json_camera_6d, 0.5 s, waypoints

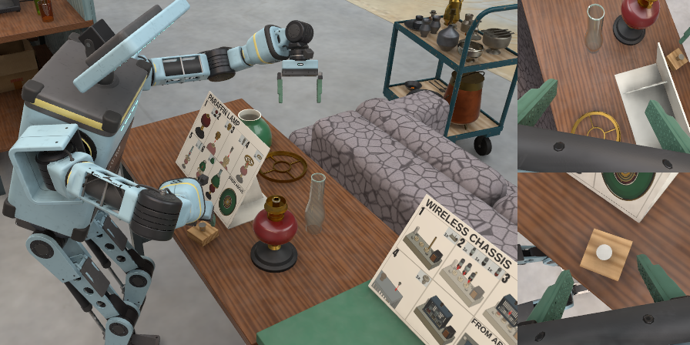R -183 146 1766, 7 41 91, 98 12 -13, 80. L 130 -232 1845, 1 100 7, -100 1 -3, 110. Base. Camera 1257, 1 -81 -59
{"right": {"position": [-0.183, 0.146, 1.766], "rotation": [0.165, -0.904, 0.395, 0.984, 0.122, -0.133], "gripper": 0.080}, "left": {"position": [0.130, -0.232, 1.845], "rotation": [0.029, 0.072, -0.997, -1.000, 0.011, -0.028], "gripper": 0.110}, "base": [0.000, 0.000, 0.000]}

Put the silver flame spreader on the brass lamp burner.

{"right": {"position": [-0.178, 0.157, 1.793], "rotation": [0.165, -0.903, 0.396, 0.984, 0.122, -0.133], "gripper": 0.046}, "left": {"position": [0.130, -0.232, 1.846], "rotation": [0.029, 0.072, -0.997, -1.000, 0.011, -0.028], "gripper": 0.110}, "base": [0.000, 0.000, 0.000]}
